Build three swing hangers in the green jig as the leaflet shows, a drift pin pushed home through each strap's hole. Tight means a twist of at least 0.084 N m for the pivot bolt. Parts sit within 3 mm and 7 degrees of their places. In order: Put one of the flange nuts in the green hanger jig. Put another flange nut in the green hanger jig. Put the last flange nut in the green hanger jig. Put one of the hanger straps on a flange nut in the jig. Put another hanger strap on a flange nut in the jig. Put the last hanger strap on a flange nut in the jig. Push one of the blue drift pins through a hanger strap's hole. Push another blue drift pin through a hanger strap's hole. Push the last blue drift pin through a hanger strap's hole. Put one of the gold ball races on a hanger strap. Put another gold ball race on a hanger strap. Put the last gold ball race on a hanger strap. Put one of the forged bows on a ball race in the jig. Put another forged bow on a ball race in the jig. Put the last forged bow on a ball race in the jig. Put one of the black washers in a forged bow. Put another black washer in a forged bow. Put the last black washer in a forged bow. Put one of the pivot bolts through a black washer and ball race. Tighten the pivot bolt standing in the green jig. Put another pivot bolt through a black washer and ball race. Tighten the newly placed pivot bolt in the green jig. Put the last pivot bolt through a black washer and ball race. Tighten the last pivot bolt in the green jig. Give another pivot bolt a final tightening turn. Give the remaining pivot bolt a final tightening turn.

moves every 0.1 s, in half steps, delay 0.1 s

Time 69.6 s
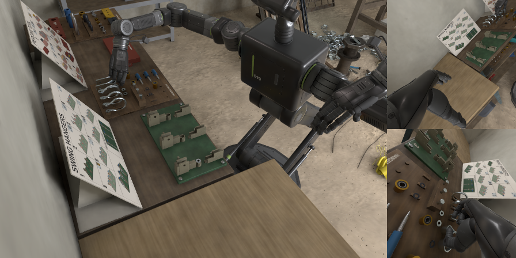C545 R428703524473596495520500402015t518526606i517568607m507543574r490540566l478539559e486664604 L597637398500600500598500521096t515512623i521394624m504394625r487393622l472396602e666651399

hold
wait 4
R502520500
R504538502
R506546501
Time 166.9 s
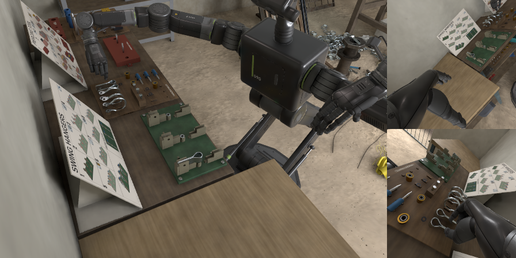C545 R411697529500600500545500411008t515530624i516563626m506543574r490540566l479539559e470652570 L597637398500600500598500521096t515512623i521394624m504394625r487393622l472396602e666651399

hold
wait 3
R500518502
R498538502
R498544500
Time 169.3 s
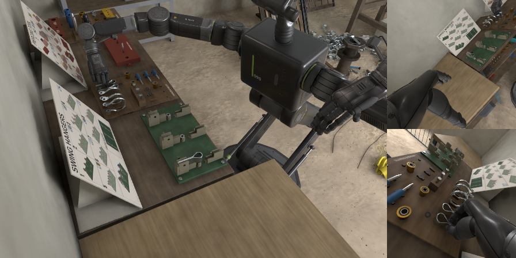C545 R411709529500600500545500411000t515537624i516555626m506543574r490540566l479539559e469656569 L597637398500600500598500521096t515512623i521394624m504394625r487393622l472396602e666651399

Rt500507498m500500497
Ri501493498m500500497r500500497l501500497
Rm500500497r500500497l501501498
Rt501507498m500500497l501501498
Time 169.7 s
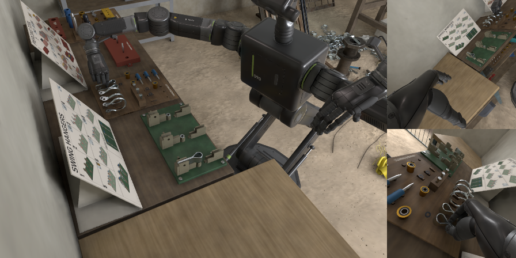C545 R411709529500600500545500411000t515537624i516554626m506544570r491540562l479539556e469656569 L597637398500600500598500521096t515512623i521394624m504394625r487393622l472396602e666651399

Rm500500497r500500497l500500498
hold
R502488502m500500497r499501498l500501498
R502472502
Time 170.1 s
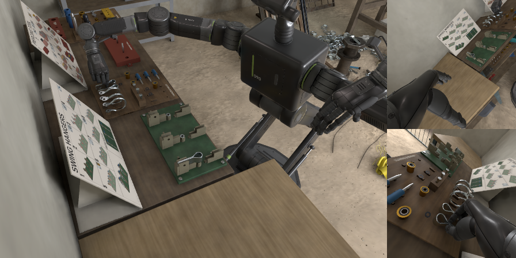C545 R411709529500600500545500411000t515537624i516554626m506544567r491540559l479539554e469656569 L597637398500600500598500521096t515512623i521394624m504394625r487393622l472396602e666651399

R504456498
R509446491m500501499r500501499l500501499
R524440478
R543434460500502498500
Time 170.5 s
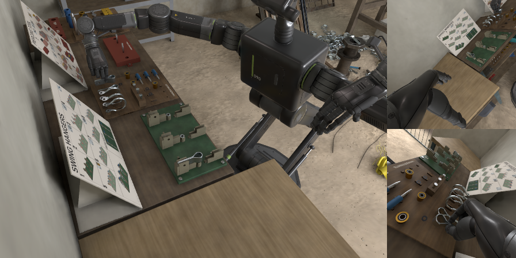C545 R412700528500600500545500411000t515537624i516554626m507544565r490541558l479541552e470653570 L597637398500600500598500521096t515512623i521394624m504394625r487393622l472396602e666651399

R557436443
R568444432e513474531
R574458427500500498500e510480523
R576466425498502496500e509484513
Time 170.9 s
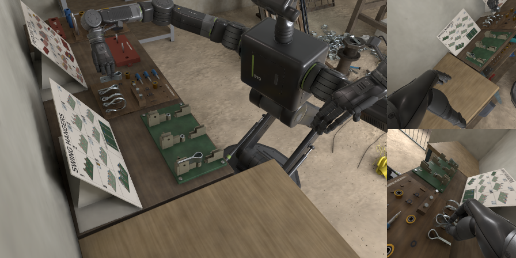C545 R423689516501600500544500410000t515537624i516554626m507545565r490541558l478541552e472648577 L597637398500600500598500521096t515512623i521394624m504394625r487393622l472396602e666651399

R576474423e505490508
R578478423e504486502
R579484421498500498500e501486494
R580488423e497488484
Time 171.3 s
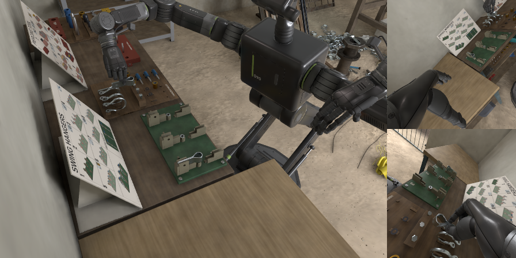C545 R439684500502600500543499410000t515537624i516554626m507545565r490541558l478541552e473645578 L597637398500600500598500521096t515512623i521394624m504394625r487393622l472396602e666651399

R579492421e496490480
R577494421498502498500e496488476
R578498423e495482468
R578502423498502498500e495482462
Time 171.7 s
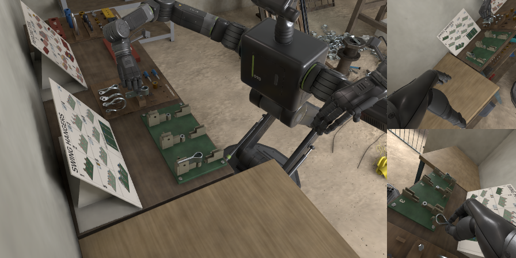C545 R455684483503600499542498409000t515537624i516554626m507545565r490541558l478541552e473642574 L597637398500600500598500521096t515512623i521394624m504394625r487393622l472396602e666651399

R578504423e494484458
R578510423498500498500e494486450
R578512423498500496500e495484446
R578518425e497484438
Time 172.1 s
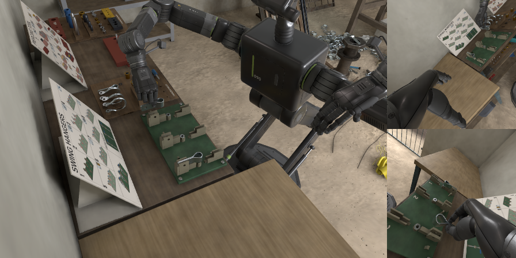C545 R471685467504600499542497409000t515537624i516554626m507545565r490541558l478541552e472638565 L597637398500600500598500521096t515512623i521394624m504394625r487393622l472396602e666651399

R574522427498502498500e499486438
R570528432e500490436
R557528445
R541524460
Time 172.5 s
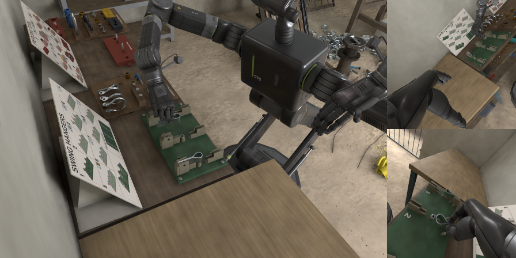C545 R486691452506600498541496409000t515537624i516554626m507545565r490541558l478541552e471636552 L597637398500600500598500521096t515512623i521394624m504394625r487393622l472396602e666651399

R524514478
R511506493498500498500
hold
hold
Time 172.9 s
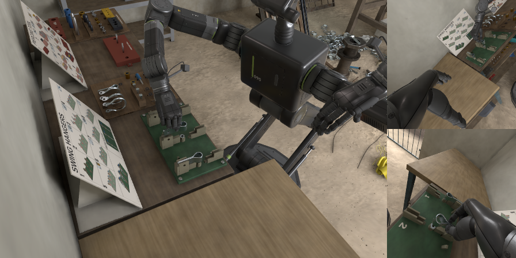C545 R490694447506600498541495409000t515537624i516554626m507545565r490541558l478541552e471636546 L597637398500600500598500521096t515512623i521394624m504394625r487393622l472396602e665651399

hold
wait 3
R498498504
hold
hold
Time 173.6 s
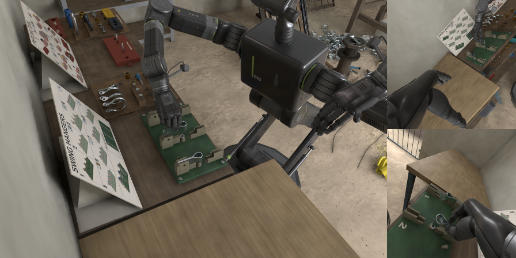C545 R490694448506600497541495409000t515537624i516554626m507545565r490541558l478541552e471636547 L597637397500600500598500521096t515512623i521394624m504394625r487393622l472396602e666651399

hold
hold
hold
R500496504
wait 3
R502502502497502508500
R506508503493504513500
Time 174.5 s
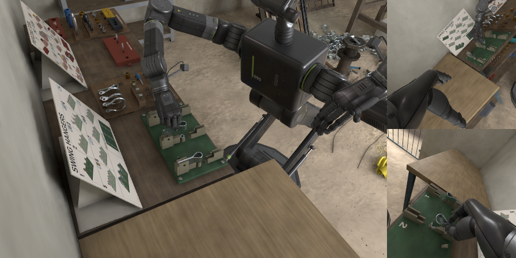C545 R490694448506600497541495409000t515537624i516554626m507545565r490541558l478541552e471636547 L597637398500600500598500521096t515512623i521394624m504394625r487393622l472396602e666651399

R506508505495502510500
R503506506
R498502502500500500500
R500502500500500498500
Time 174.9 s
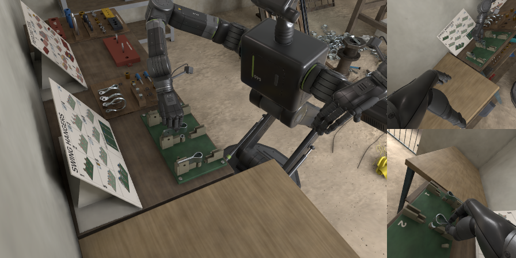C545 R490696448500600494540495409000t515537624i516554626m507545565r490541558l478541552e472634548 L598637398500600500598500521096t515512623i521394624m504394625r487393622l472396602e666651399

R500502500500500496500
R498504504502500496500
R498510504504500496500
R498516502503500494500e497510490
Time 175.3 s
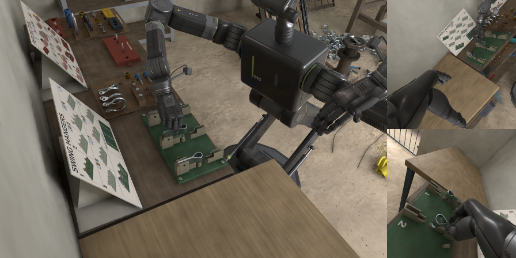C545 R490697448502600495540495409000t515537624i516554626m507545565r490541558l478541552e471636548 L597637397500600500598500521096t515512623i521394624m504394625r487393622l472396602e666651399

R498520500501500494500e497510492
R496516500502500496500
R496512500
R494504501500500498500
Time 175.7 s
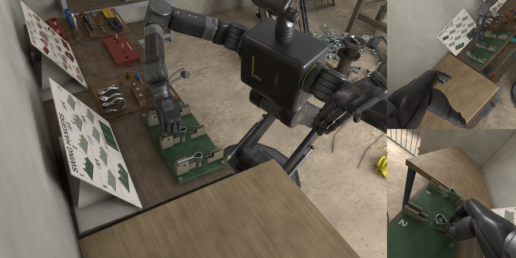C545 R490701448506600497540495408000t515537624i516554626m507545565r490541558l478541552e471638546 L597637397500600500598500521096t515512623i521394624m504394625r487393622l472396602e666651399

R494500501
R496500502
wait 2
Rt501504499i501497499
Rt501500500i500500501
Rt500499500i500501500
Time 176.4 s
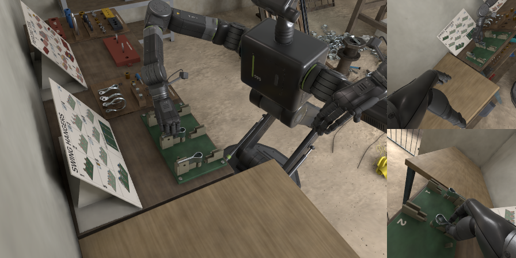C545 R489701447507600497540495408000t515537624i516555626m507545565r490541558l478541552e470639546 L597637397500600500598500521096t515512623i521394624m504394625r487393622l472396602e666651399

Rt500498500i500501500
Rt500497500i500502499
Rt500497500i500503500
R500498502t500495500i499507500m500499503r500500502l500499502
Rt500497500i499506500m500498504r500499504l500500503
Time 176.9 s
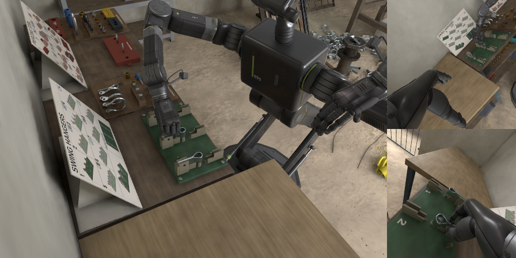C545 R489702447507600497540495408002t515534624i516556626m507545565r490541558l478541552e470639546 L597637397500600500598500521096t515512623i521394624m504394625r487393622l472396602e666651399

Rm500500503l500499504
Rm500500502l500500503
Rm500500502r500500502
Rm500500502r500500502l500500502
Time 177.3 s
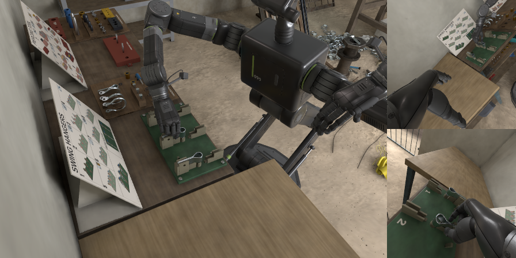C545 R489702447507600497540495408007t515531624i516562626m507544569r490540562l478541556e470639546 L597637398500600500598500521096t515512623i521394624m504394625r487393622l472396602e666651399

Rm500500502r500500502
Rm500500502r500500502
Rm500500502r500500502
R500494504i500501500m500500502r500500502l500499501
R500476504m500500502
R498454504m499500502
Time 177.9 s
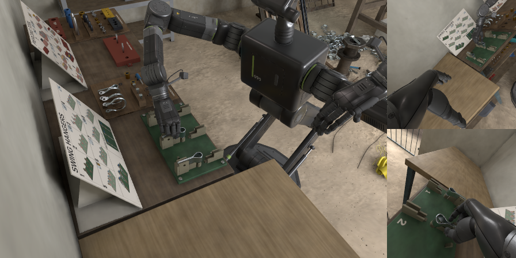C545 R489701447507600497540495408007t515531624i516563626m507543572r490540565l478540558e470639546 L597637397500600500598500521096t515512623i521394624m504394625r487393622l472396602e666651399

R489432513l501500501
R478420524l501500501e508472527
R462418543498498500500
R445424559
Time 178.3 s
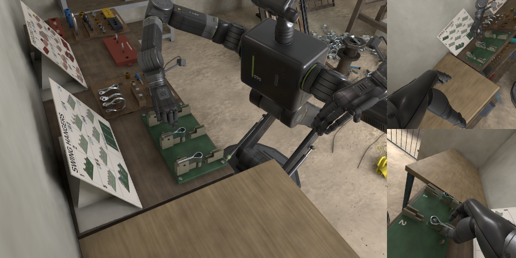C545 R486687450506600497540494408008t515531624i516564626m506543574r490540566l479540559e471635549 L597637397500600500598500521096t515512623i521394624m504394625r487393622l472396602e666651399

R432436572498498500500
R424448577e503508562
R421464581498498500500e505510560
R419474581496498500500e505514554
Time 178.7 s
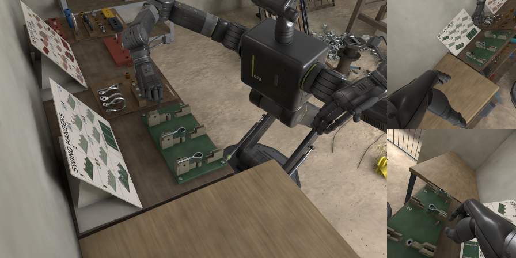C545 R472675464506600495541493409008t515531624i516564626m506543574r490540566l479539560e472636561 L597637398500600500598500521096t515512623i521394624m504394625r487393622l472396602e666651399

R419484583e504522550
R419490583e503520540
R419500585500498502500e505516536
R417506586498498502500
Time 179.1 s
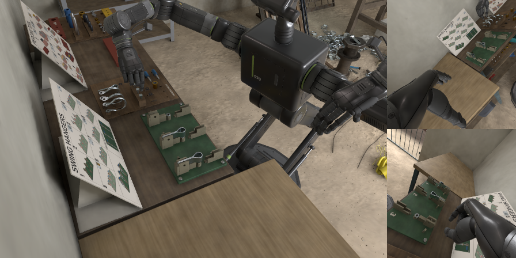C545 R455673481506600493542491410008t515531624i516564626m506543574r490540566l479539560e473639572 L597637398500600500598500521096t515512623i521394624m504394625r487393622l472396602e666651399

R417514586498498500500
R419520583498498500500
R421526581e501514508
R423534579
